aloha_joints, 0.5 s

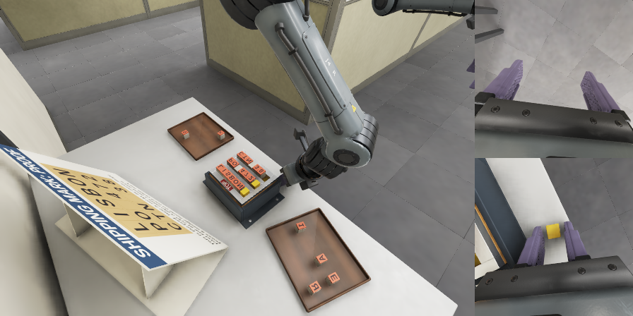R joints 23 77 -72 85 -62 9 129, 175 -495 19, -36 27 -89, 60 80 0, 34. L joints 35 -16 -34 72 23 -111 16, 532 -57 217, 0 0 -100, 0 100 0, 94. Torso joints 582. Camera 257 -915 561, -34 57 -74, 87 50 -2
[0.606, -0.280, -0.601, 1.256, 0.393, -1.929, 0.273, 1.00, 0.410, 1.342, -1.255, 1.489, -1.091, 0.152, 2.249, 0.36, 0.582]

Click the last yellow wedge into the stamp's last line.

[0.607, -0.280, -0.600, 1.256, 0.393, -1.929, 0.273, 1.00, 0.403, 1.346, -1.255, 1.494, -1.081, 0.157, 2.260, 0.00, 0.582]
